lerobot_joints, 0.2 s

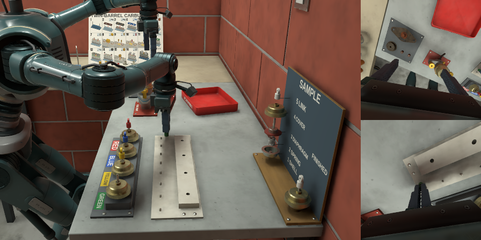R joints 88 57 -92 110 -92 86 -101, 431 -247 41, 1 1 -100, -43 -90 -2, 4. L joints 109 31 -91 92 -73 98 -118, 466 120 205, 0 0 -100, 0 -100 0, 110. Torso joints 340. Base. Camera 186 -1189 504, 27 87 -41, 96 -29 0
{"right_j1.pos": 87.8, "right_j2.pos": 57.0, "right_j3.pos": -92.1, "right_j4.pos": 110.5, "right_j5.pos": -92.5, "right_j6.pos": 85.8, "right_j7.pos": -101.2, "right_grip.pos": 4, "left_j1.pos": 109.0, "left_j2.pos": 31.2, "left_j3.pos": -90.8, "left_j4.pos": 92.3, "left_j5.pos": -73.3, "left_j6.pos": 98.3, "left_j7.pos": -117.8, "left_grip.pos": 100, "t1.pos": 339.8, "forward.pos": 0.0, "left.pos": 0.0, "turn_left.pos": 0.0}

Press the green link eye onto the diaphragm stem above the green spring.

{"right_j1.pos": 93.0, "right_j2.pos": 57.6, "right_j3.pos": -91.7, "right_j4.pos": 110.9, "right_j5.pos": -88.1, "right_j6.pos": 89.5, "right_j7.pos": -95.0, "right_grip.pos": 0, "left_j1.pos": 109.0, "left_j2.pos": 31.3, "left_j3.pos": -90.8, "left_j4.pos": 92.3, "left_j5.pos": -73.3, "left_j6.pos": 98.3, "left_j7.pos": -117.7, "left_grip.pos": 100, "t1.pos": 339.9, "forward.pos": 0.0, "left.pos": 0.1, "turn_left.pos": 0.0}
